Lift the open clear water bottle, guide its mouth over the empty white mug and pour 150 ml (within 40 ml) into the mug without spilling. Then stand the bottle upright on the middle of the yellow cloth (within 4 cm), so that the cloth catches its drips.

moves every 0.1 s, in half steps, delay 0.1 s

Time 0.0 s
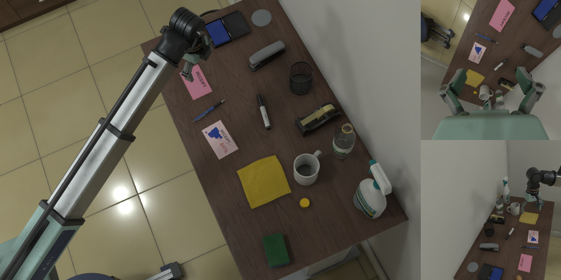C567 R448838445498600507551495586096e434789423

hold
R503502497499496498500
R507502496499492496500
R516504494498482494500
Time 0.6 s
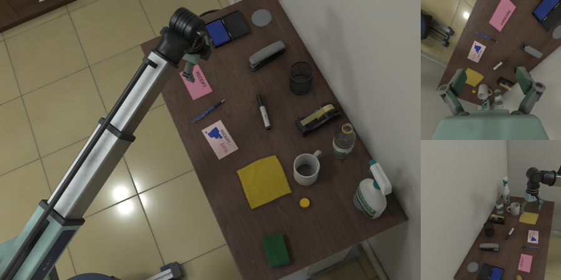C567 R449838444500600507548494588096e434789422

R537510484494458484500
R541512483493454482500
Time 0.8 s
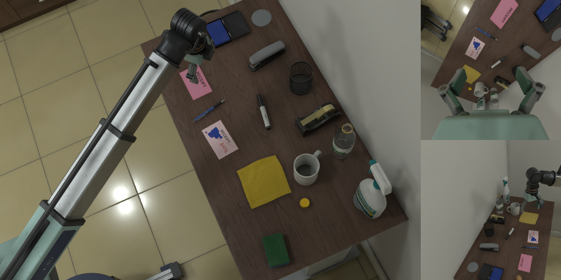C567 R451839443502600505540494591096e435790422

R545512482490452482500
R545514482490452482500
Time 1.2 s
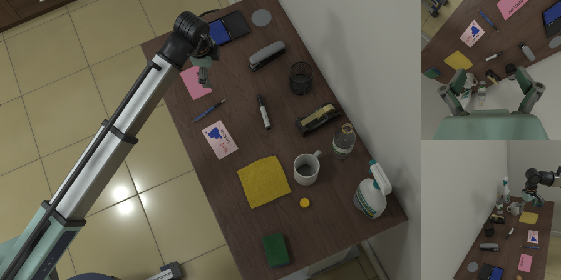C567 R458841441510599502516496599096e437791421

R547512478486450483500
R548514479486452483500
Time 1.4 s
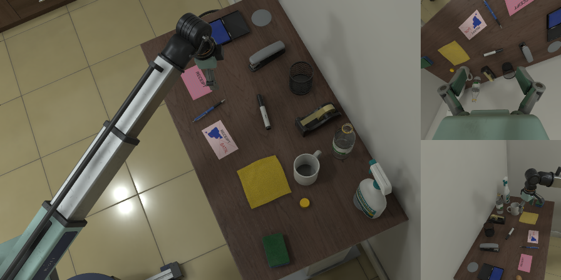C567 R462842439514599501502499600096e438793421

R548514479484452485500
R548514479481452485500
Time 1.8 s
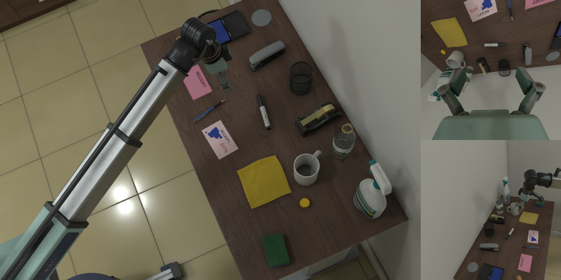C567 R469844436523597498477508597096e440795420

R548516479480454486500
R548516479480454486500
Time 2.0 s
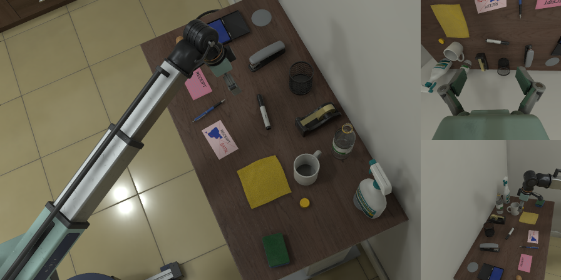C567 R473845434527596496465514592096e441797419

R548516479478454487500
R548516479477454486500
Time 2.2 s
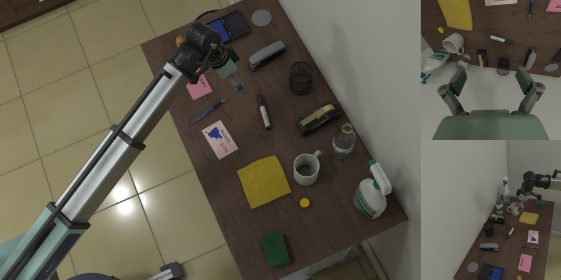C567 R476846433531595494454521586096e442799419

R548516479475454487500
R548518479474456488500
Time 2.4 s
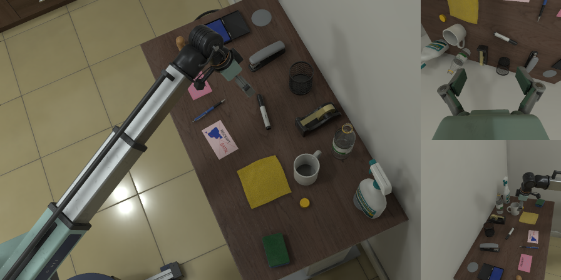C567 R480847431535593492445527579096e443801418

R548518479474456488500
R547518481472456490500
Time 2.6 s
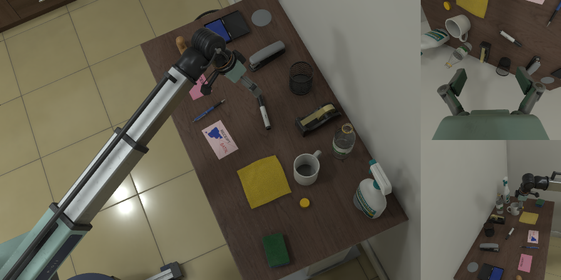C567 R484849430539591491437534569096e445803417

R547518481472456490500
R547518481470458489500
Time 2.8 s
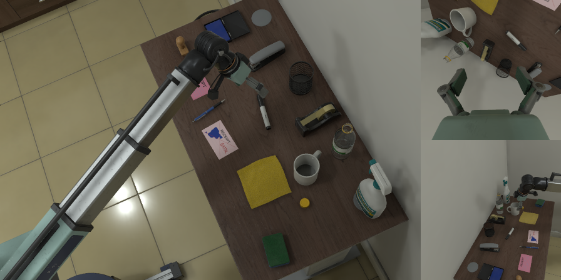C567 R488850428543590489430541559096e446805417

R547520481470458489500
R545520482470460489500
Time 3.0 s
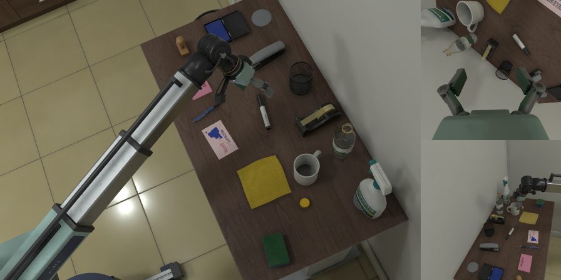C567 R491851426547587488425547547096e447807416

R544520480468460491500
R544520480469460492500
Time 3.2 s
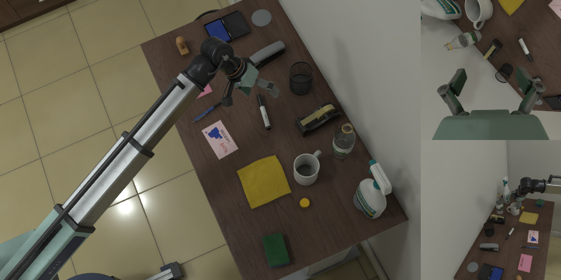C567 R495853425551585486422552534096e449810416

R545520482468462494500
R544522480467462492500
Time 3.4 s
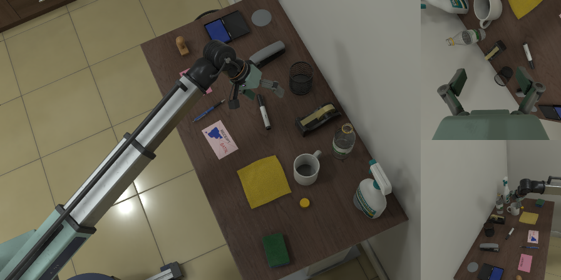C567 R498855424554583484420556521096e450813415

R544524483467462492500
R541524483467464492500
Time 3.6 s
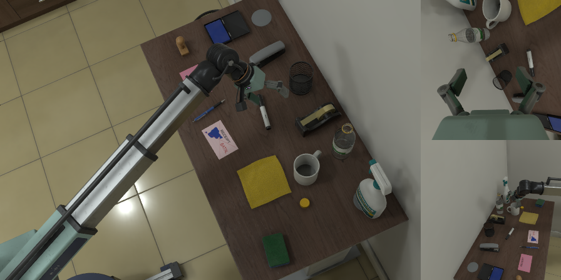C567 R502856422557580483420559508096e452815415

R541522483465464493500
R539524484465466493500
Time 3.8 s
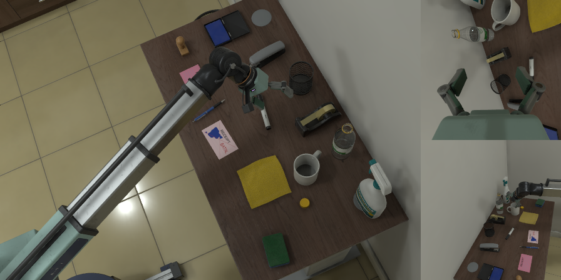C567 R505858421561577482421561494096e453818414

R539524484464466495500
R537524484464468495500
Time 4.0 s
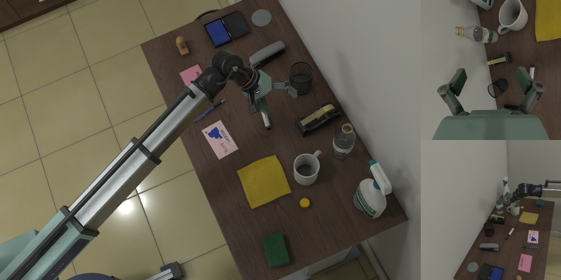C567 R508860419564575480423561481096e454821413

R537524484464468495500
R535524485464470495500
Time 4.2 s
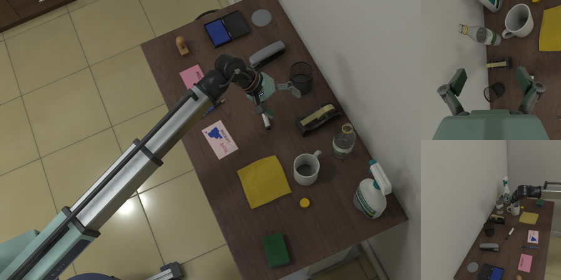C567 R511862418566572479426559468096e455824413

R535526485464470495500
R534526487462472496500
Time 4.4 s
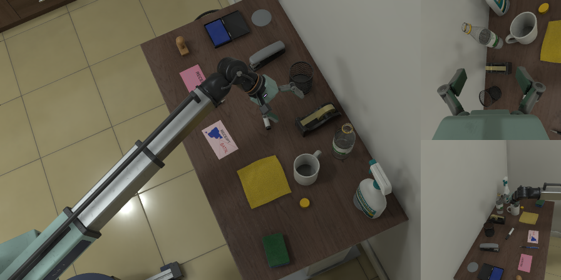C567 R514864417569569478430556456096e456828413

R534526487462472496500
R532526488462474496500
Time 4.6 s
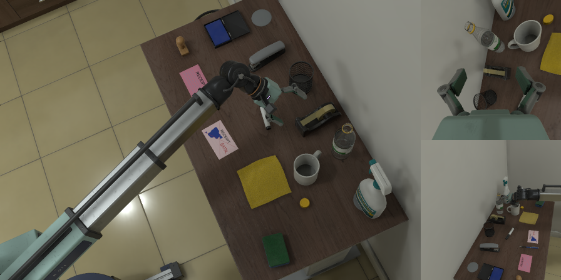C567 R517866416572565477435552446096e457831412

R529528488462474496500
R528526489462474496500
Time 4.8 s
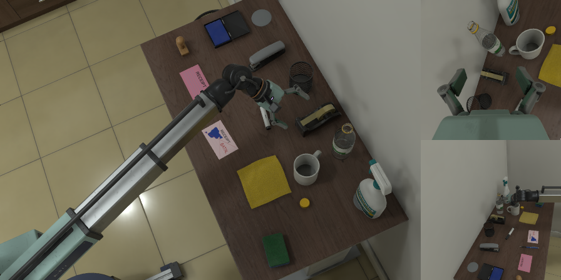C567 R519868415574562475439547436096e459834412

R526526490462476496500
R526528490463476497500
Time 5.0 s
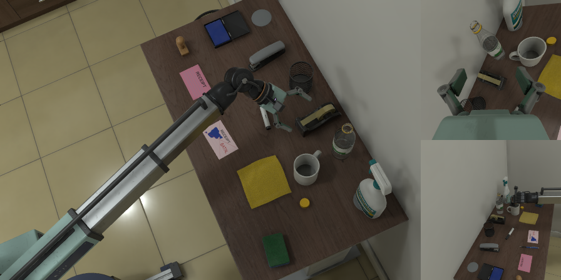C567 R521870414577559474445540427096e459838412

R525528492463478497500
R523528490462480499500
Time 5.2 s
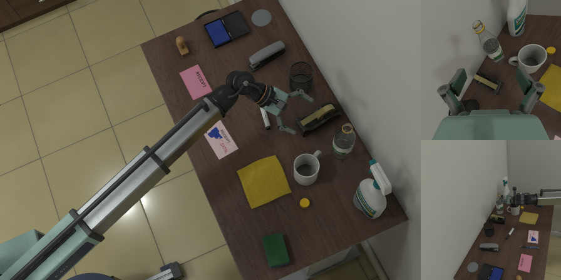C567 R523872413579556473450533420096e460841412

R522528492462480499500
R522528492463482497500
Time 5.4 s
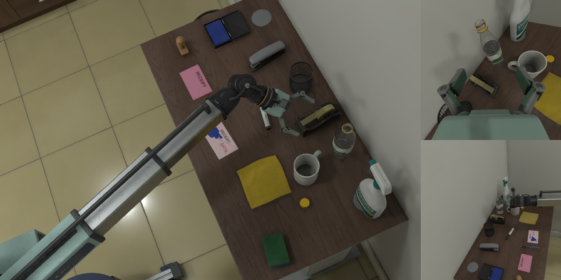C567 R525874412580553473455525414096e461845411

R520526493465482499500
R516524494469484498500
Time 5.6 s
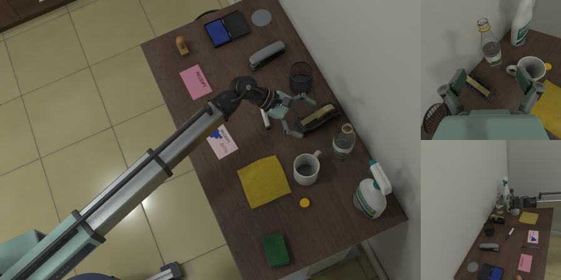C567 R527876412582550472459516410096e462848411

R513522497473488500500
R509516495480492499500
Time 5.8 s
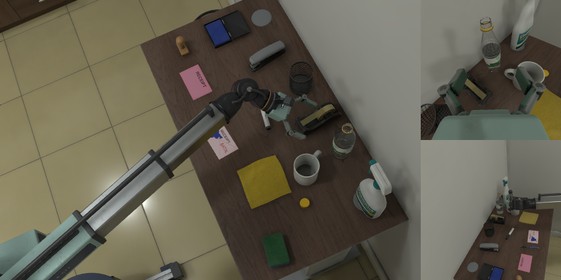C567 R528878411584547471463508407096e462851411

R506508498
hold
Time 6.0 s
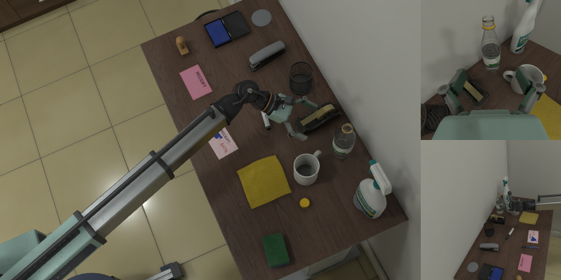C567 R529880411584545470466502406096e463854411

hold
R502502499
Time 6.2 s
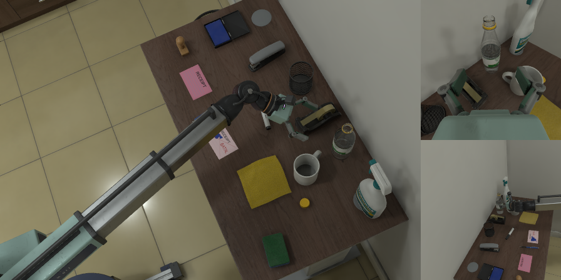C567 R530880411585544470467500406096e463855411

R512506495
R528514489499500498500
